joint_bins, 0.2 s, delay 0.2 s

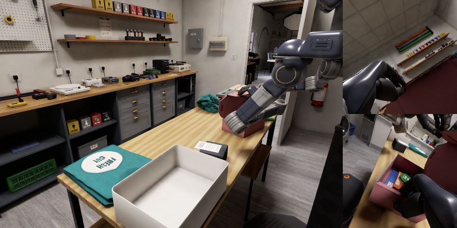R joints 49 63 -93 63 118 -79 -87, 449 -173 859, -19 19 -96, -9 97 21, 4, tips 16 35 124, 21 54 125, 4 55 125, -12 55 122, -28 57 109. L joints 16 35 -103 103 -71 -97 85, 454 -14 1047, 91 9 -39, -39 -4 -92, 0, tips 16 -39 124, 21 -52 125, 4 -53 125, -13 -51 122, -27 -49 109. Torso joints 615. Base. Camera -311 983 1336, 80 -50 -33, -53 -85 -1

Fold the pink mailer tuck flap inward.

128 128 128 128 128 128 128 0 128 128 128 128 128 128 128 128 128 128 128 128 128 128 128 128 128 127 126 127 128 130 0 128 128 128 128 128 128 128 129 127 128 128 127 128 128 128 128 128 128 128
